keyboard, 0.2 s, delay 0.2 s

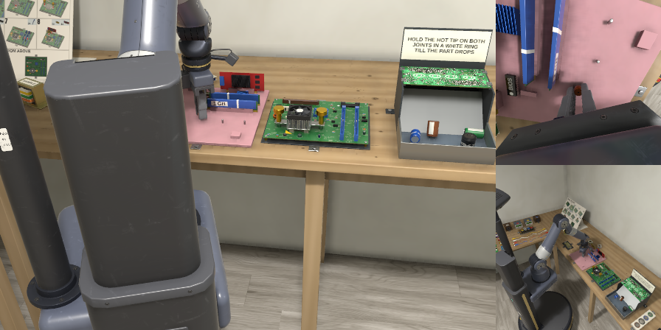R -137 644 1213, 0 100 0, 34 0 -94, 14. Base. Camera 1469, -2 55 83, 100 3 0

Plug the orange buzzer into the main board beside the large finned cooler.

> d20 r15 s1 q2 x8
